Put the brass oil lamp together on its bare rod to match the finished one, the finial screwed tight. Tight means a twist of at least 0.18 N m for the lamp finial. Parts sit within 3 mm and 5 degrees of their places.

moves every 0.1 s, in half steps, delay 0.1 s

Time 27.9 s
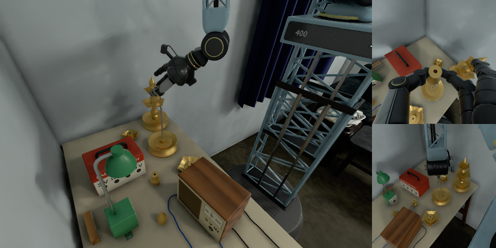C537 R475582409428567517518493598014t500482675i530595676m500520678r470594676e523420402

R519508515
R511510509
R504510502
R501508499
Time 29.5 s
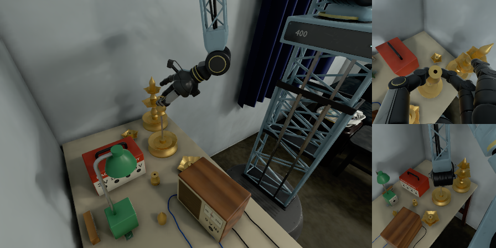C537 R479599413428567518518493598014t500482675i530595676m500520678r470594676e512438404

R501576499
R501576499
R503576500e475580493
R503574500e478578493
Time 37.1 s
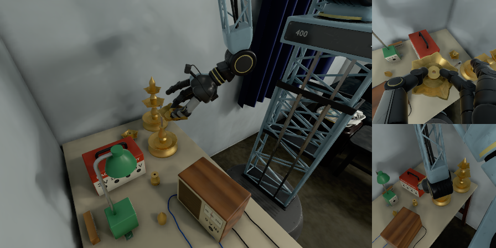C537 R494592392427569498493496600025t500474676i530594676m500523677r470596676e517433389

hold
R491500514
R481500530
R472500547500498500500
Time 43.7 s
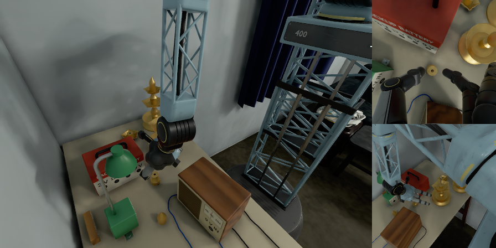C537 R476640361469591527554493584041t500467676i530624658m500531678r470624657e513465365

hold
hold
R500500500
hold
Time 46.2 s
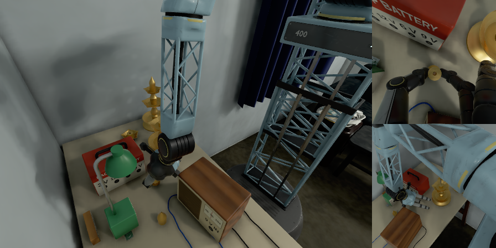C537 R475651361469591527554494584017t500479675i530612668m500519677r470615664e512474364

R510406502500488500500r500492505
R522388510500474500500i500498501r500492505
R531382520501460499500i500497502r500492505
R533382537501452499500i500497502r500492505
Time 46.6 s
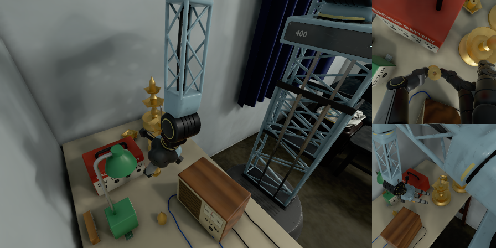C537 R478634362466591523546494589017t500479675i530609670m500519678r470607670e515458366

R531388553501450499500i500497502r500491504
R526400571500452500500
R521412583500454500500i500499500r500495502
R514428587499456499500
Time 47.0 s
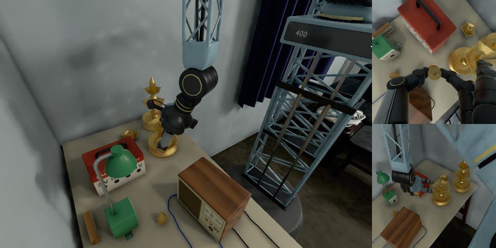C537 R485608374459591509507493599017t500479675i530605672m500519678r470595676e519429388

R508440587499458499500i500499500
R506448588499462499500i500496502
R505452590500466500500e525452615
R505456590500468500500i500495502e532456595
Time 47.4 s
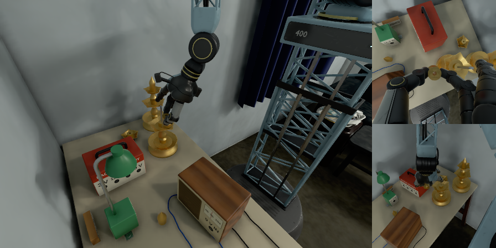C537 R487596392459591497478493597017t500479675i530602673m500519678r470594676e524417413

R503462578499478499500e531462580
R502468565499488499500i500496501e529470568
R500480543i500496502e519482545
R500490521e510494523
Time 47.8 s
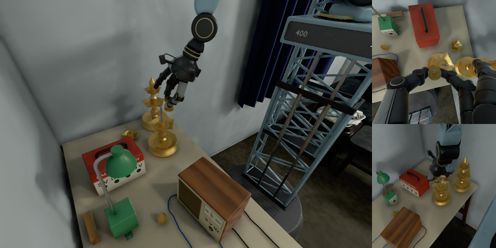C537 R488588407460591491464494593017t500479675i530597675m500519678r470594676e529411427

Re504498507
hold
R501498501
hold
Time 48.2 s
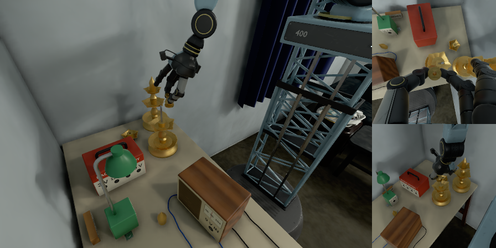C537 R488588408460591491464494593017t500479675i530595676m500519678r470594676e530411428

hold
hold
R487500506
R475502514
R465504521
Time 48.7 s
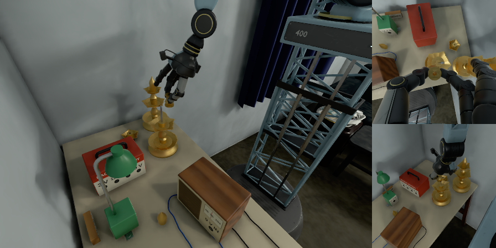C537 R486588409460591491464494593017t500479675i530595676m500519678r470594676e529411430

R462504521
R469506517
R478508512
R488508505
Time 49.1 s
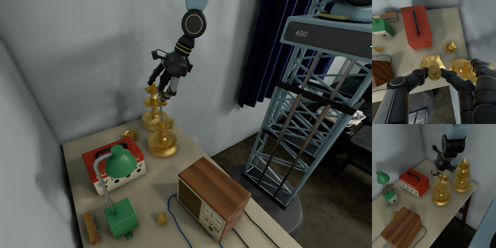C537 R479589413460591491464494593017t500479675i530595676m500519678r470594676e528414433

R496508501
R500508500
R503510500
R503510500
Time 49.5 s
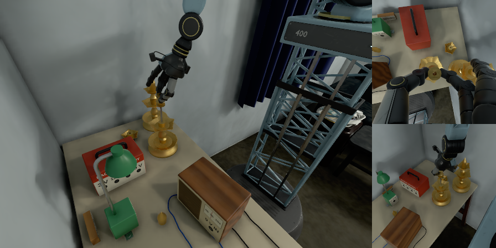C537 R478591414460591491464494593017t500479675i530595676m500519678r470594676e527416433

R501508499
R500504500
R500500500
hold
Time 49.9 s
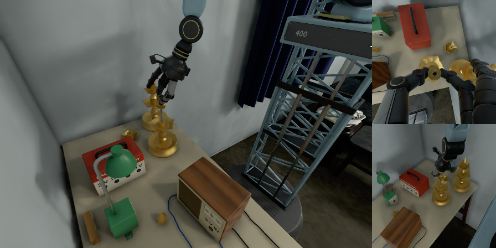C537 R478593414460591491464494593017t500479675i530595676m500519678r470594676e526417433

hold
R500520500
R500542500
R500562500
R500566500
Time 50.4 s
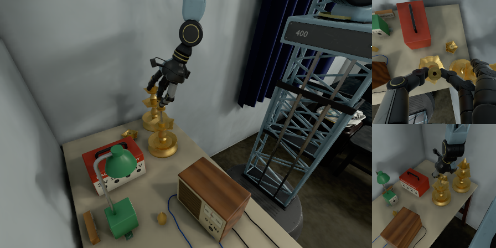C537 R478599414460591491464494593017t500479675i530595676m500519678r470594676e521424434

R503562500
R501550501
R501534501
R501522501
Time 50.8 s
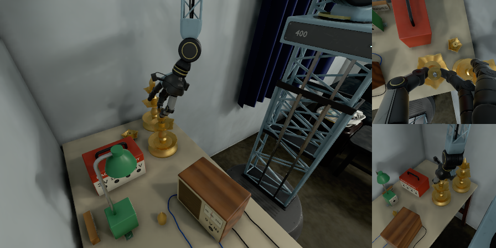C537 R478611414460591491464494593017t500479675i530595676m500519678r470594676e515435435

R501510501
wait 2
Rt500508497m500488496
Rt500503499m500496499
Rt500499500m500501500
R500500500
R500500500t500499500m500501500
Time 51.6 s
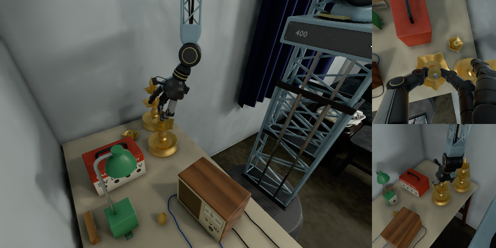C537 R478613414460591491464494593021t500477676i530595676m500521678r470594676e514436435

Rt500499500m500501500
Rt500497500m500503500
Rt500494500i500510495m500506500r500510495
Rt500493500i500517491m500505500r500517491
Rt500496500i500519489r500517491
R508496503i500516489r500516490
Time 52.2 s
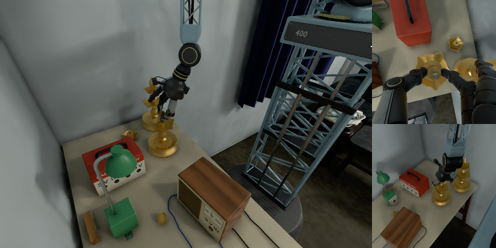C537 R478613414460591491464494593032t500471676i530609669m500526678r470609669e514436435

R528492510t500499500i500512491m500502500r500514489
R539482513i500510492r500511491
R536468513i500507494r500508494
R512448505501494499500
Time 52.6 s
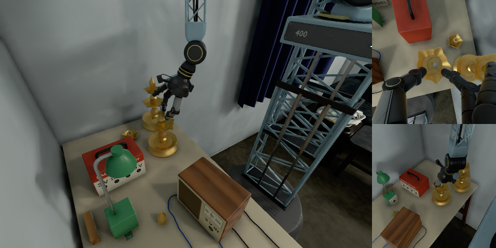C537 R485609416460591491464494593034t500470676i530622659m500528678r470623658e517432437

R485428495503482497500i500502498
R458426486502466496500
R438442488502452493500
R427470496503444492500
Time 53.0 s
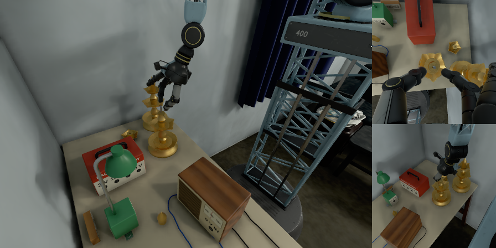C537 R478596414465592484445493583035t500470676i530624657m500528678r470624657e525420441

R421496501503440492500
R422520506503440492500
R427536512505440493500
R431546516506440495500
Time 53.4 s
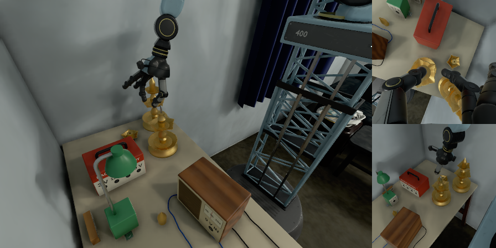C537 R464597414478595476417495556035t500470676i530624657m500528678r470624657e525426454

R435552515507440496500
R441556515506442497500
R444558515507442499500
R447560515507442499500
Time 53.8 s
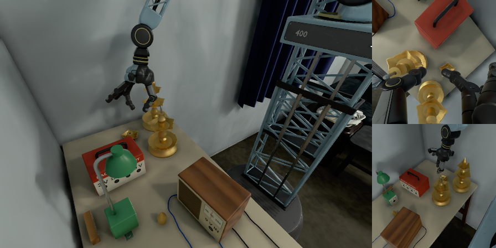C537 R450610418494596474401496509035t500470676i530624657m500528678r470624657e519455472

R448560514508442500500
R451562517510442502500e475602496
R452562519510442502500
R454564520508442503500
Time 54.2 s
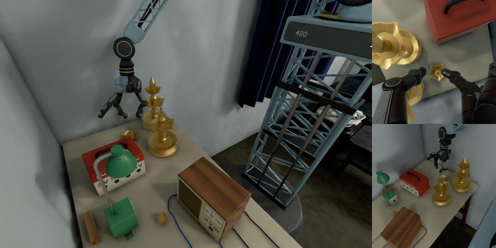C537 R441621422503598479404497471035t500470676i530624657m500528678r470624657e515471472

R456564520510440505500
R463566528510444505500
R470570538507454505500
R478570538505468506500
